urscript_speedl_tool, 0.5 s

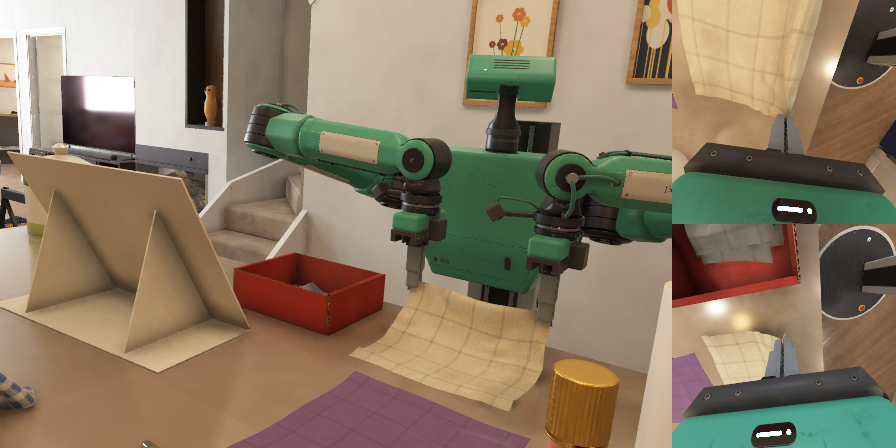R 152 280 933, 0 100 0, 58 0 82, 2. L 333 281 800, 0 100 -1, 58 1 81, 2. Base. Camera 1286, 1 20 98, 100 -6 0

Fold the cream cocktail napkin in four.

speedl(in_tool([-0.001, -0.005, -0.086, 0.00, 0.00, 0.00]), a=5) # right
rq_move(255) # right
speedl(in_tool([0.001, -0.002, -0.087, 0.00, 0.00, 0.00]), a=5) # left
rq_move(255) # left
set_base([0.000, 0.000, 0.000])
